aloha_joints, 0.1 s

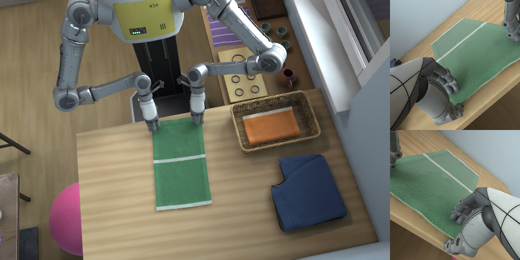R joints 31 35 -98 125 -15 -94 104, 374 -58 16, 7 2 -100, 100 1 7, 40, tips 14 21 135, 25 77 136, 6 77 135, -11 78 131. L joints 48 49 -118 129 -17 -80 119, 379 134 17, 5 -3 -100, -99 15 -6, 27, tips 16 -33 132, 24 -75 134, 6 -78 134, -11 -76 131. Torso joints 823. Base. Camera 1072 62 1534, -38 4 -92, 18 98 -4
[0.845, 0.847, -2.065, 2.247, -0.291, -1.397, 2.075, 0.26, 0.016, -0.033, 0.132, 0.024, -0.075, 0.134, 0.006, -0.078, 0.134, -0.011, -0.076, 0.131, 0.537, 0.608, -1.702, 2.173, -0.270, -1.635, 1.823, 0.38, 0.014, 0.021, 0.135, 0.025, 0.077, 0.136, 0.006, 0.077, 0.135, -0.011, 0.078, 0.131, 0.823, 0.000, 0.000, 0.000]

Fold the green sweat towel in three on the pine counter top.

[0.849, 0.848, -2.060, 2.245, -0.284, -1.392, 2.073, 0.26, 0.015, -0.026, 0.134, 0.025, -0.075, 0.135, 0.006, -0.078, 0.135, -0.011, -0.073, 0.131, 0.539, 0.609, -1.698, 2.165, -0.263, -1.624, 1.822, 0.24, 0.014, 0.022, 0.135, 0.025, 0.072, 0.136, 0.006, 0.073, 0.136, -0.011, 0.073, 0.131, 0.822, 0.000, 0.000, -0.001]
